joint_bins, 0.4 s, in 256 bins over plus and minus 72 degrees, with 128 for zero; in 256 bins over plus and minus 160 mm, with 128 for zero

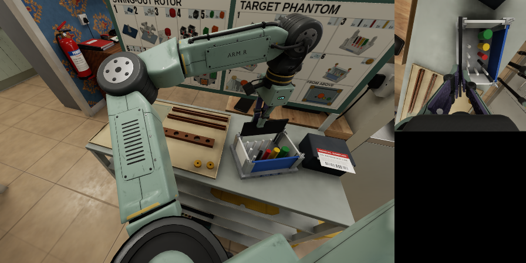R joints -3 112 73 105 -116 -99 -2, 484 -362 1007, 0 0 -100, -96 27 0, 5. Torso joints 618. Base. Head -23 47. Camera 229 -31 1347, 63 -27 -73, -39 -92 0

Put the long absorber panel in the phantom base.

127 124 134 134 133 134 126 0 127 128 128 128 128 128
